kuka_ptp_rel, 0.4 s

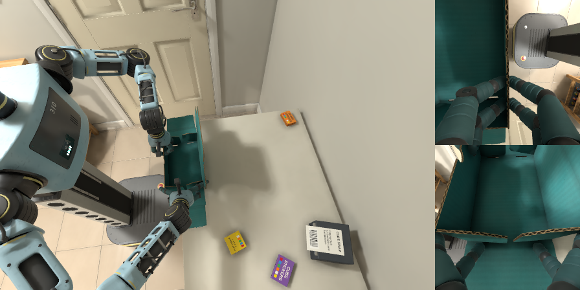R joints 71 58 -106 105 114 -35 21, 401 -111 828, -1 67 -74, 100 2 0, 112, tips 18 -89 117, 19 94 114, -19 46 130, -19 -43 131. L joints 57 32 -81 117 66 -95 82, 329 62 861, -8 0 -100, -100 0 8, 0, tips 18 6 130, 19 -7 130, -19 -6 130, -19 6 130. Torso joints 716. Base. Camera 546 -388 1659, 1 48 -88, 99 -13 -6

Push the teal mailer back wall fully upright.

R: PTP_REL {A1 0.70, A2 1.03, A3 -0.22, A4 1.90, A5 -1.12, A6 0.08, A7 1.49}
R: SET_middle({middle_x 0.0, middle_y -8.5, middle_z 1.1})
R: SET_ring({ring_x 0.0, ring_y 1.6, ring_z -0.5})
L: PTP_REL {A1 -0.05, A2 0.10, A3 -0.05, A4 0.37, A5 -0.13, A6 -0.04, A7 0.26}
